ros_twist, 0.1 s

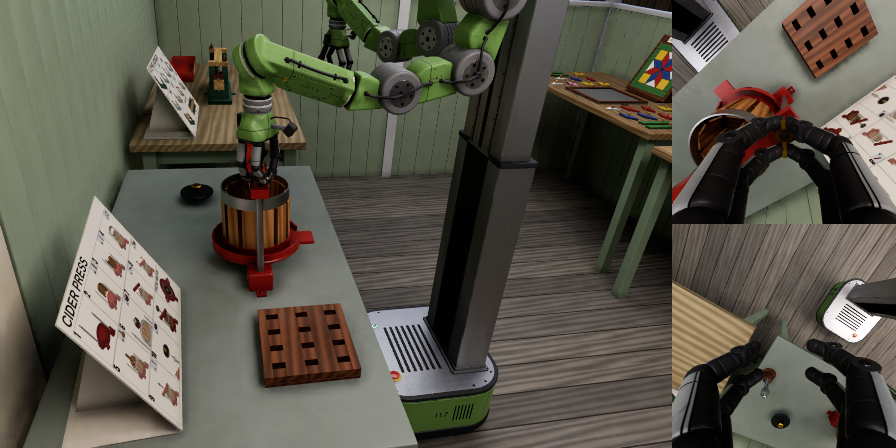R 261 -531 346, 0 0 -100, -53 85 0, 50, tips 18 -33 146, 18 33 146, -18 33 147, -18 -33 146. L 583 252 298, 0 0 -100, 62 79 0, 0, tips 18 6 146, 18 -8 146, -18 -6 146, -18 8 146. Base. Camera 648 1308 765, -20 -85 -48, -98 20 6

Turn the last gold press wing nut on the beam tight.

right_twist: {linear: {x: 0.000, y: 0.000, z: 0.000}, angular: {x: 0.00, y: 0.00, z: 0.00}}
right_gripper: {position: 0.050}
right_thumb: {thumb_x: 0.000, thumb_y: 0.000, thumb_z: 0.000}
right_index: {index_x: 0.000, index_y: 0.000, index_z: 0.000}
right_middle: {middle_x: 0.000, middle_y: 0.000, middle_z: 0.000}
right_ring: {ring_x: 0.000, ring_y: 0.000, ring_z: 0.000}
left_twist: {linear: {x: 0.005, y: 0.001, z: 0.000}, angular: {x: 0.00, y: -0.01, z: -0.75}}
left_gripper: {position: 0.000}
left_thumb: {thumb_x: 0.000, thumb_y: 0.000, thumb_z: 0.000}
left_index: {index_x: 0.000, index_y: 0.000, index_z: 0.000}
left_middle: {middle_x: 0.000, middle_y: 0.000, middle_z: 0.000}
left_ring: {ring_x: 0.000, ring_y: 0.000, ring_z: 0.000}
cmd_vel: {linear: {x: 0.000, y: 0.000}, angular: {z: 0.00}}
